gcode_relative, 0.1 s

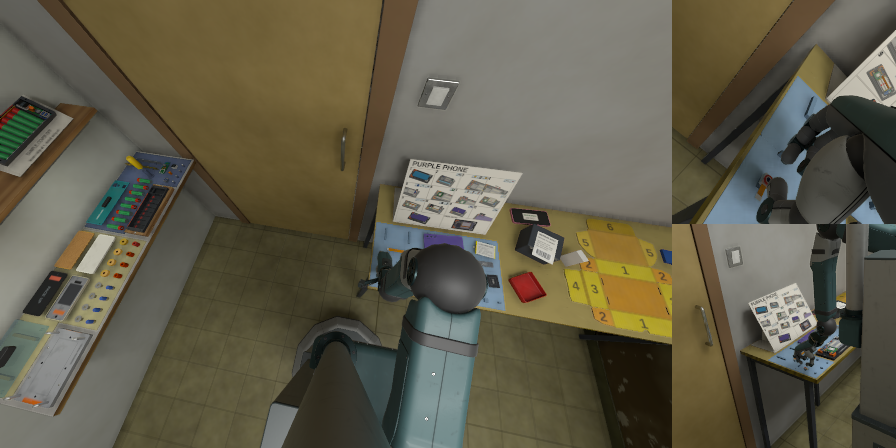R 62 468 23, 2 0 -100, 1 100 0, 8, tips 17 30 107, 18 64 108, 6 43 74. Base. Head 100 66. Camera -71 232 908, -7 40 -91, 98 18 0

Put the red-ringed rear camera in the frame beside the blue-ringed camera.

G91 G1 X-1.4 Y-0.2 Z-5.4 A0.0 B0.0 C0.0 S8.6
